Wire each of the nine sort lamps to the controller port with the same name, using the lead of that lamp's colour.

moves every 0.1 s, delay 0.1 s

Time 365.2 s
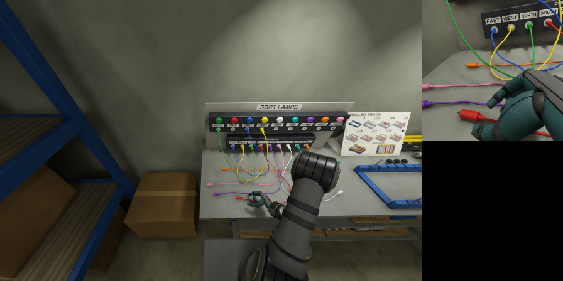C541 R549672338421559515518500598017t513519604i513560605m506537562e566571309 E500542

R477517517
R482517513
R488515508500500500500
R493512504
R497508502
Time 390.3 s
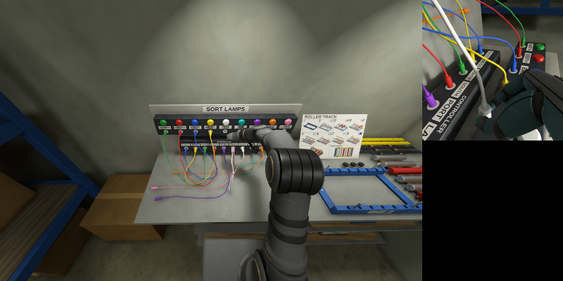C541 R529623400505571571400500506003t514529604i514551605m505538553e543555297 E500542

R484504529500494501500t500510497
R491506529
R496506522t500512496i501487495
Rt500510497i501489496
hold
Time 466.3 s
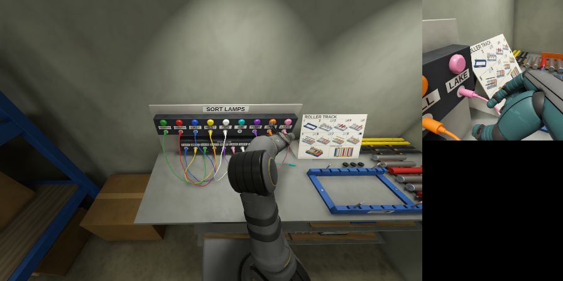C541 R596616395500568573599489510017t513519604i513560605m506536563e526559299 E500542

R531500491484487485500
R531499491484487485500
R531499491483488485500
R530499491483488485500
R530499492484487485500
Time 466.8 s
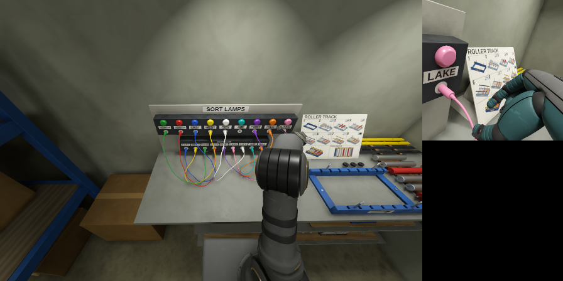C541 R608617391504583556591474531017t513519604i513560605m506536563e539555297 E500542

R529500492484487485500
R528502492484487485500
R526505492484487485500
R523509493484487485500
R519515495484487485500
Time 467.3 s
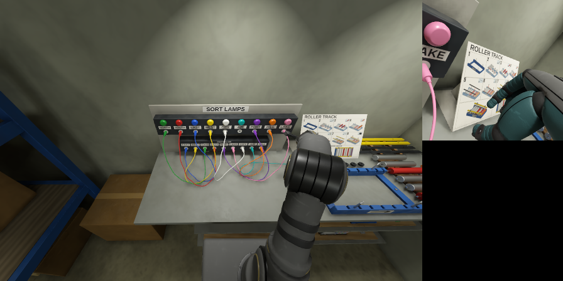C541 R620618387516592536576465555017t513519604i513560605m506536563e554554294 E500542

R515519496484487485500
R511524498484487485500
R509528499483487485500
R507530499483487485500
R507532499483488485500
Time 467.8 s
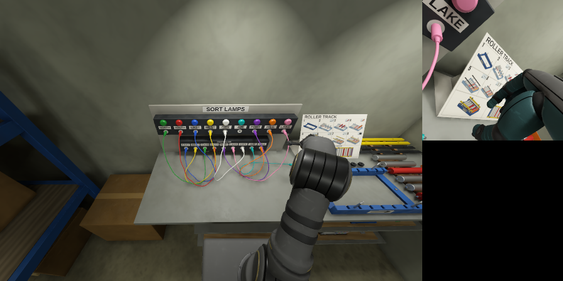C541 R626625385528594521559466573017t513519604i513560605m506536563e556557297 E500542

R506532499484488485500
R506532499484487485500
R506531499484487485500e473529535
R506531499484487485500
R506531499484487485500
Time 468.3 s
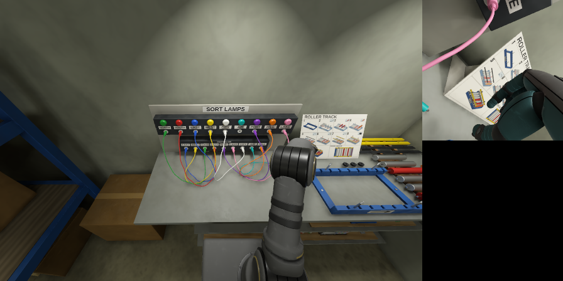C541 R629638384545589506538475589017t513519604i513560605m506536563e550565309 E500542

R505531499484487485500
R505531500484488485500
R505531502485488485500
R504531508487490487500
R502530514489491490500
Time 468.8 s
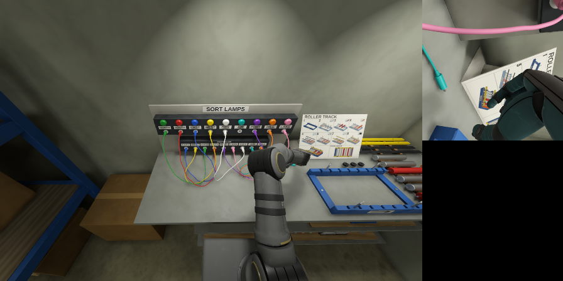C541 R632652383564577496516491598017t513519604i513560605m506536563e541582322 E500542

R500529522492494493500
R499529529495496495500
R497528535497498497500
R496526537
R496519532
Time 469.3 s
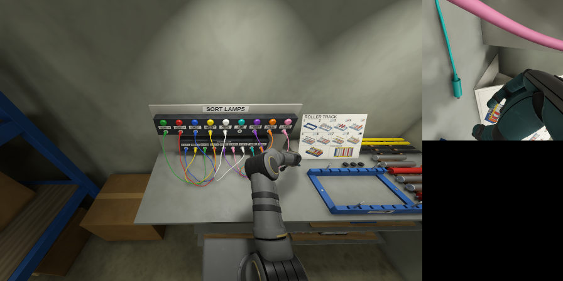C541 R632662392570571494509500600017t513519604i513560605m506536563e545591325 E500542

R498512524
R499505515
hold
hold
hold
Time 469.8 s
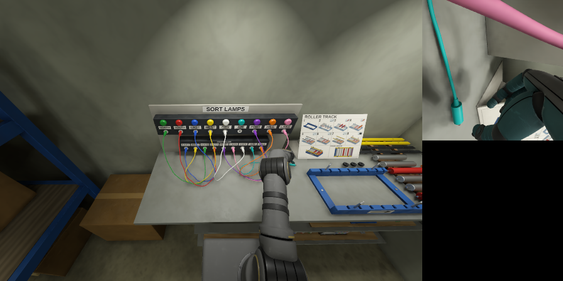C541 R631668401571570494509500600017t513519604i513560605m506536563e555593325 E500542

hold
hold
R504510499
R507520498
R509527497500499501500
R508528497
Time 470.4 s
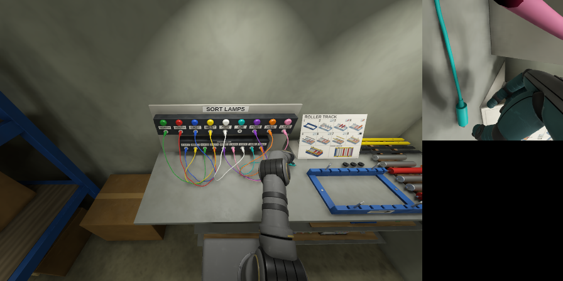C541 R632671401571571494509500600017t513519604i513560605m506536563e555596325 E500542

R506523498
R503517499
R502510500
hold
hold
